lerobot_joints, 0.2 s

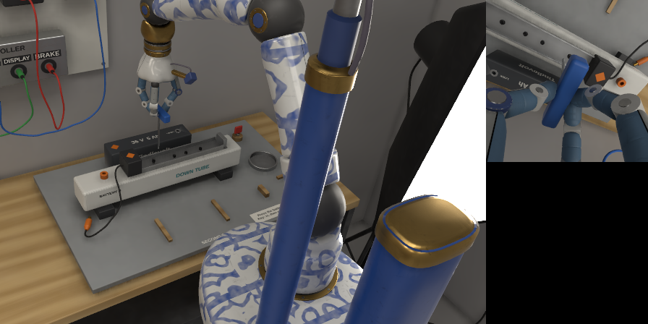R joints -2 27 13 87 -6 68 -74, 536 101 1081, -2 0 -100, 0 100 0, 9, tips 0 -18 145, 6 8 142, -3 8 141. Torso joints 582. Base. Camera -475 548 1797, 65 -46 -61, -50 -86 11
{"j1.pos": -2.5, "j2.pos": 26.6, "j3.pos": 12.9, "j4.pos": 87.5, "j5.pos": -5.7, "j6.pos": 67.8, "j7.pos": -73.9, "grip.pos": 6, "thumb_x.pos": 0.0, "thumb_y.pos": -18.3, "thumb_z.pos": 144.7, "index_x.pos": 6.2, "index_y.pos": 7.6, "index_z.pos": 142.4, "middle_x.pos": -2.9, "middle_y.pos": 8.5, "middle_z.pos": 141.0, "t1.pos": 582.0, "forward.pos": 0.0, "left.pos": 0.0, "turn_left.pos": 0.0}

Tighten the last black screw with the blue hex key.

{"j1.pos": 1.0, "j2.pos": 26.7, "j3.pos": 18.6, "j4.pos": 87.9, "j5.pos": -9.0, "j6.pos": 68.1, "j7.pos": -99.1, "grip.pos": 25, "thumb_x.pos": 0.0, "thumb_y.pos": 18.1, "thumb_z.pos": 118.8, "index_x.pos": -25.6, "index_y.pos": -14.8, "index_z.pos": 105.5, "middle_x.pos": 26.2, "middle_y.pos": -15.1, "middle_z.pos": 106.7, "t1.pos": 582.0, "forward.pos": -0.1, "left.pos": 0.1, "turn_left.pos": 0.0}
